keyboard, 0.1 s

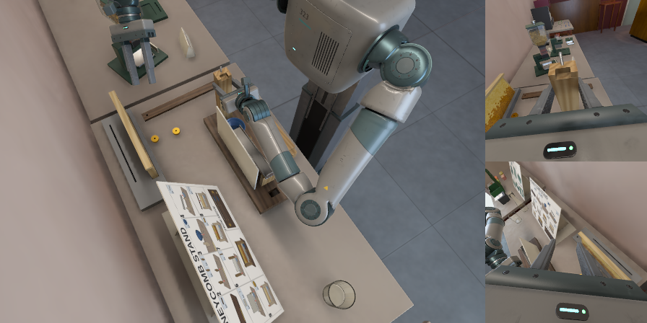R -299 751 629, 13 71 -69, -91 36 20, 54. L -64 908 751, -46 41 79, 87 0 50, 54. Base. Camera 1178, 1 91 42, 100 -1 0

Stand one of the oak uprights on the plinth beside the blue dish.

L> f2 x10
